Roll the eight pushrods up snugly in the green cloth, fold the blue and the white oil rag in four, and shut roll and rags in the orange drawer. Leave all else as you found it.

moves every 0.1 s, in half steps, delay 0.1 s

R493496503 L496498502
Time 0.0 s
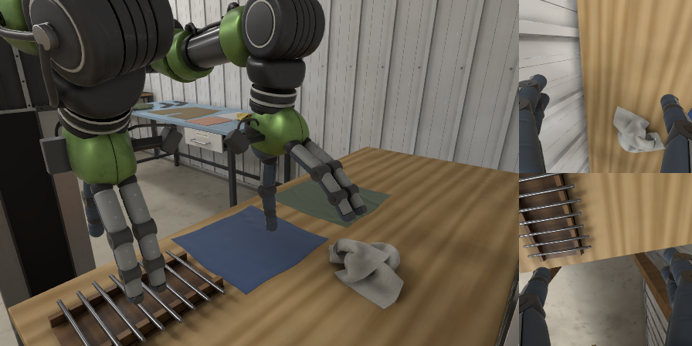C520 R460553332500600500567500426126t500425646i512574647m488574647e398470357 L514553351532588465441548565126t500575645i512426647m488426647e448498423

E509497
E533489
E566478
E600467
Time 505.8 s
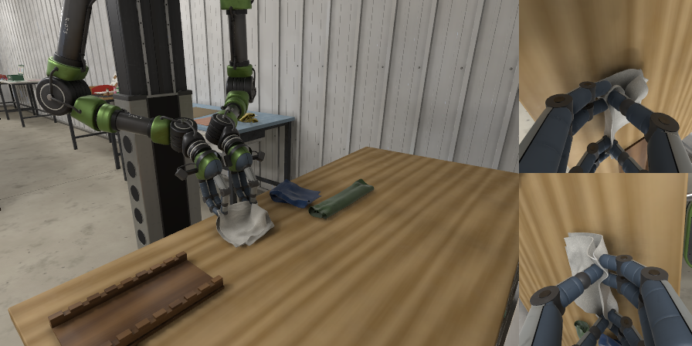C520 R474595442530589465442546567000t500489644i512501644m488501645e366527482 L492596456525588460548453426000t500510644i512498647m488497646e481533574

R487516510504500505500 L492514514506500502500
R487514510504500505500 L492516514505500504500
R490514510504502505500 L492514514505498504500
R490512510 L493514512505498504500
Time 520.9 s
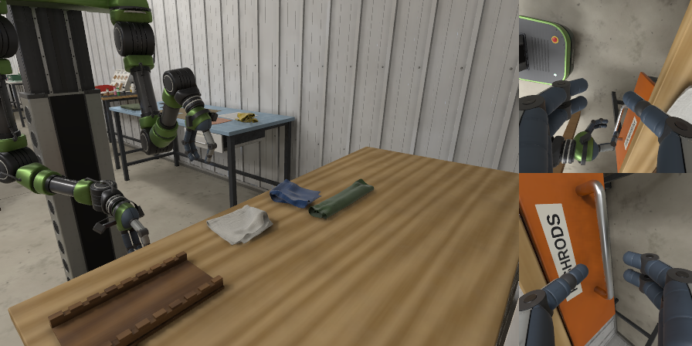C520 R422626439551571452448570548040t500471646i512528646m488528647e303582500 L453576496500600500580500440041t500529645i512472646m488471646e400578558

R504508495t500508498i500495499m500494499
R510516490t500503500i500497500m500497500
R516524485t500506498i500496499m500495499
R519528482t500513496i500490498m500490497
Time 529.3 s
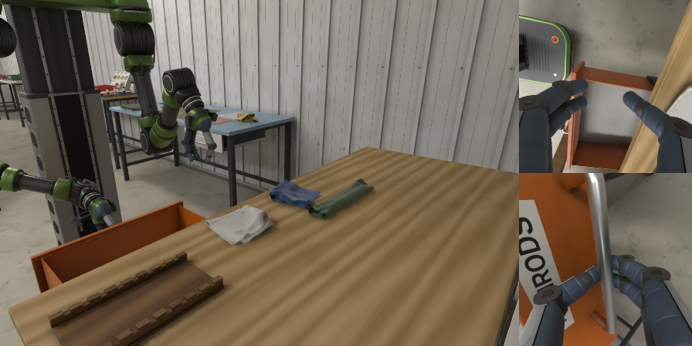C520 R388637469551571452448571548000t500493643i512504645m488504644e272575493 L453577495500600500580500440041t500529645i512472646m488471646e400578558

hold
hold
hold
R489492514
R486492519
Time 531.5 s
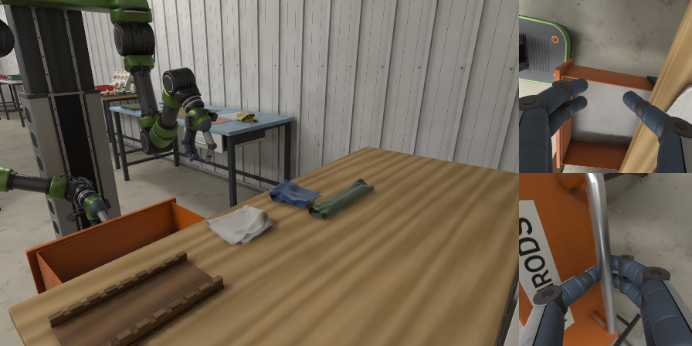C520 R381637476552571452448571548000t500493642i512503644m488503644e270573484 L453577496500600500580500440041t500529645i512472646m488471646e400578558

hold
hold
R490492513
R485492516
R480492520
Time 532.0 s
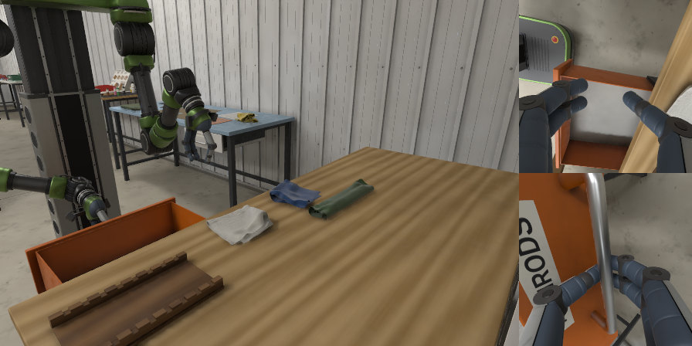C520 R380637477552571452448571548000t500493642i512503644m488503644e270573483 L453577496500600500580500440041t500529645i512472646m488471646e400578558

R479492522
R480492520
R483492520
R485492516
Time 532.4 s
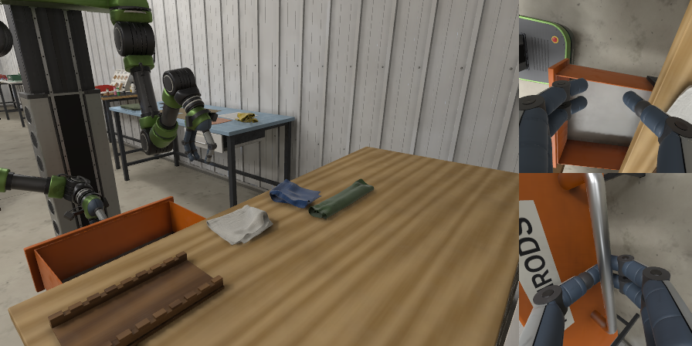C520 R378637479552571452448571548000t500493642i512503644m488503644e271572480 L453577496500600500580500440041t500529645i512472646m488471646e400578558

hold
hold
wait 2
R490492513
R485492516
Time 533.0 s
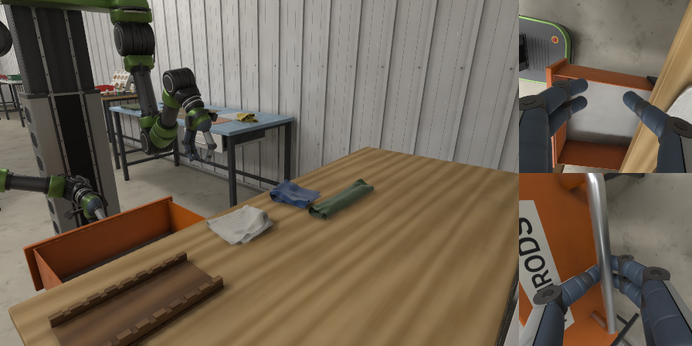C520 R377637479552571452448571548000t500493642i512503644m488503644e271572478 L453577496500600500580500440041t500529645i512472646m488471646e400578558

R481492518
R480492520
R480492520
R483492520
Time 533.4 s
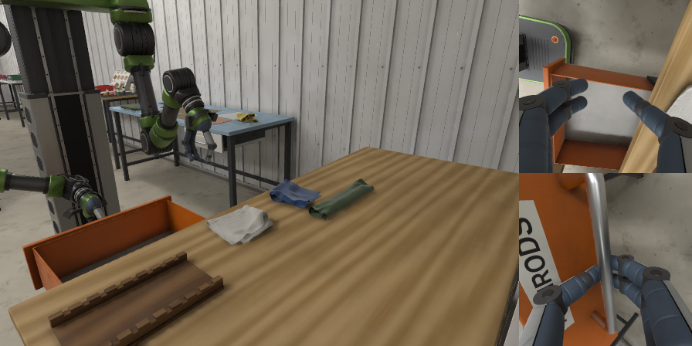C520 R376637481552571452448571548000t500493642i512503644m488503644e272572476 L453577496500600500580500440041t500529645i512472646m488471646e400578558

R485492516
hold
hold
hold
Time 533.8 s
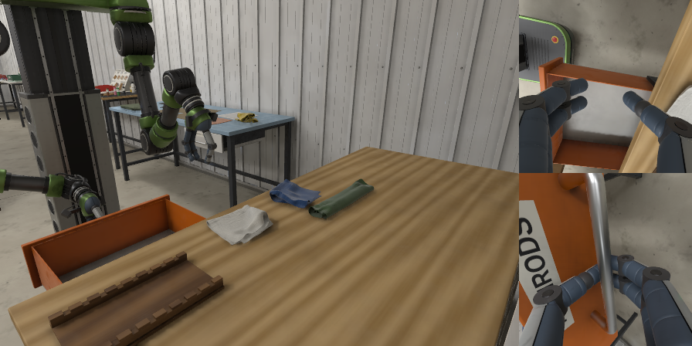C520 R374637482552571452448571548000t500493642i512503644m488503644e273572473 L453577496500600500580500440041t500529645i512472646m488471646e400578558

hold
Rt500513494i500491496m500491496
Rt500501500i500499500m500499500
Rt500499500i500501500m500501500
Rt500498499i500502499m500502499
Rt500498499i500503499m500503499
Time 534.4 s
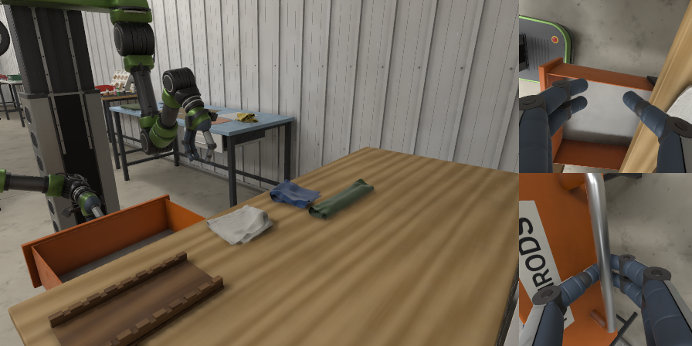C520 R374637483552571452448571548000t500490644i512506646m488506646e273572473 L453576496500600500580500440041t500529645i512472646m488471646e400578558

Rt500492500i500511500m500510500
Rt500480501i500522500m500522500
Rt500477501i500525500m500525500
Rt500488501i500514501m500515501
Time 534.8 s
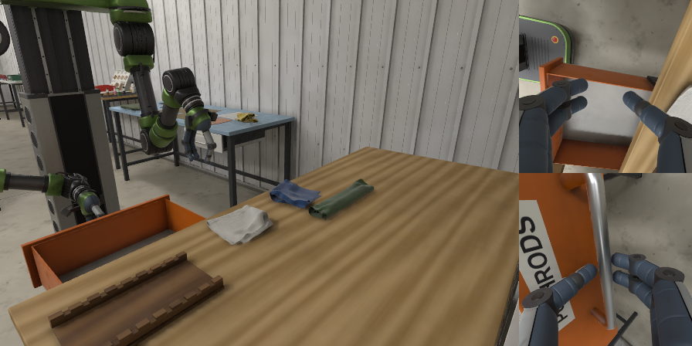C520 R373636483552571452448571548025t500477644i512519646m488519646e273572472 L453576496500600500580500440041t500529645i512472646m488471646e400578558

Rt500498501i500505501m500505501
Ri500499501m500499501
hold
hold
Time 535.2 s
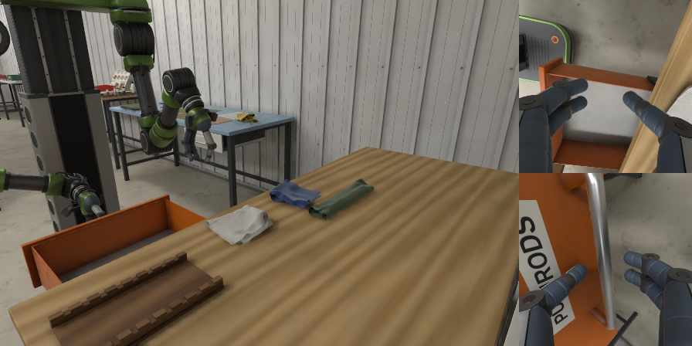C520 R373636483552571452448571548041t500471646i512529647m488529647e273572472 L453576496500600500580500440041t500529645i512472646m488471646e400578558

Ri500499500m500499500
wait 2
R498496503
R492492507
R488482513
R481474518502500501500
R478462519504500505500
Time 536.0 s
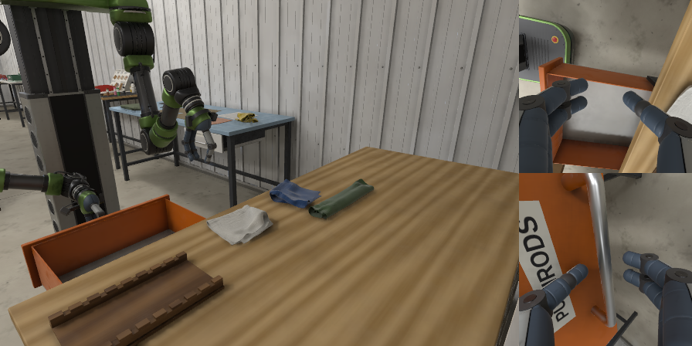C520 R373635484552571452448571548040t500471646i512528647m488528647e274571471 L453576496500600500580500440041t500529645i512472646m488471646e400578558

R476450519506500509500
R478434513514500515500
R481422508520500523500
R484412501527500530500
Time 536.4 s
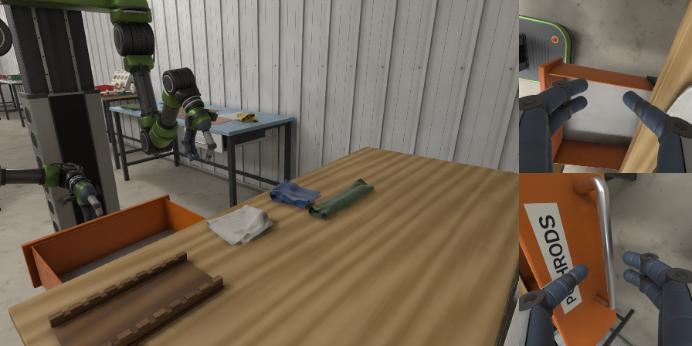C520 R369628487549574454446567551040t500471646i512528647m488528647e274569465 L453576496500600500580500440041t500529645i512472646m488471646e400578558

R491406496530500533500
R503402482530500533500
R521400468530500530500
R542398451528500529500
